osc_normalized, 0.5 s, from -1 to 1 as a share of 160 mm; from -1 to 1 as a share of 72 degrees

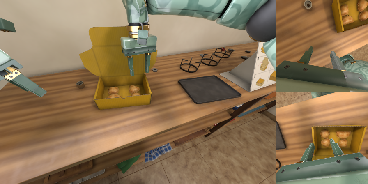R 555 -67 165, -8 -2 -100, -20 98 -1, 53. L 479 264 182, 13 -12 -98, -51 -86 4, 58. Base. Camera 237 -12 366, 70 -11 -70, -15 -99 0

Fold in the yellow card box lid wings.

[0.005, -0.021, 0.030, -0.004, -0.009, 0.030, 0.04, 0.046, 0.001, 0.016, 0.000, -0.002, -0.029, -0.05, 0.000, 0.000, 0.000]
